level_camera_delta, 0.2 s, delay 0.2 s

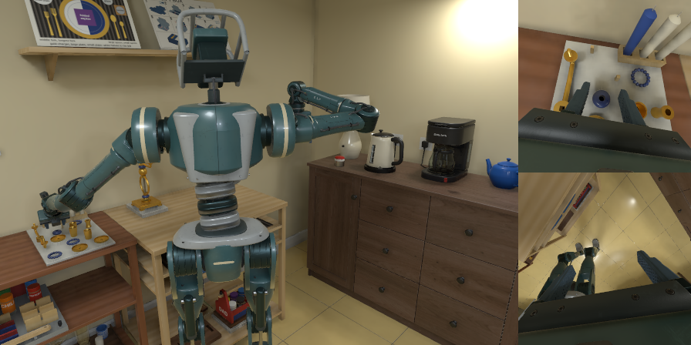R 148 287 1425, 0 100 0, 99 0 15, 110. L -904 638 1402, -40 71 58, 82 -1 57, 51. Base. Camera 696, 0 28 96, 100 2 0

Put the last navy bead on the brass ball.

R500500500 L500514500499500501500 B500500500
